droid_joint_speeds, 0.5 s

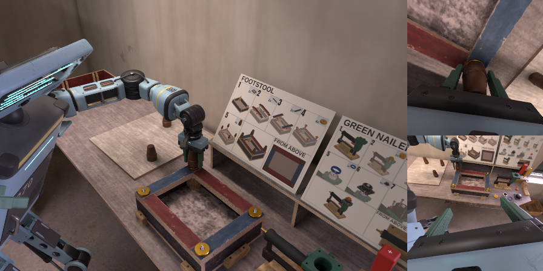R joints 58 78 39 134 -55 90 -3, 293 -303 464, 59 59 -56, 80 -53 28, 110. L joints 123 40 -102 80 -84 82 -81, 592 275 126, -1 0 -100, -87 50 1, 56. Torso joints 401. Base. Camera 725 -757 923, -7 84 -54, 100 8 -1

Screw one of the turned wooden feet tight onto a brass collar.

[-0.01, -0.03, 0.00, 0.01, -0.02, 0.02, 0.00, 0.00, 0.05, -0.01, -0.11, 0.00, 0.05, -0.07, 2.08, 0.49, 0.005, 0.000, 0.000, 0.000]
